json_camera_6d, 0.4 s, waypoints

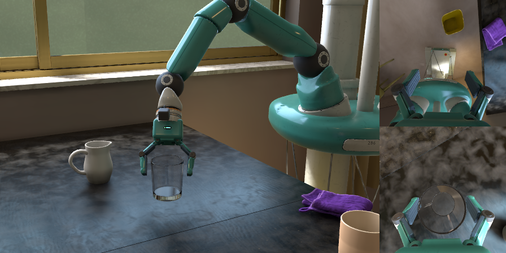R -55 115 1078, -2 94 -33, -100 -1 3, 96. L 601 -112 1068, -1 96 27, -99 3 -14, 96. Camera 455, 1 -96 -27
{"right": {"position": [-0.055, 0.115, 1.078], "rotation": [-0.022, -0.332, -0.943, -1.000, -0.010, 0.027], "gripper": 0.096}, "left": {"position": [0.601, -0.112, 1.068], "rotation": [0.147, 0.265, -0.953, -0.989, 0.030, -0.144], "gripper": 0.096}}

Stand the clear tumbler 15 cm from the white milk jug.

{"right": {"position": [-0.055, 0.115, 1.078], "rotation": [-0.022, -0.332, -0.943, -1.000, -0.010, 0.027], "gripper": 0.056}, "left": {"position": [0.601, -0.112, 1.068], "rotation": [0.147, 0.264, -0.953, -0.989, 0.030, -0.144], "gripper": 0.096}}
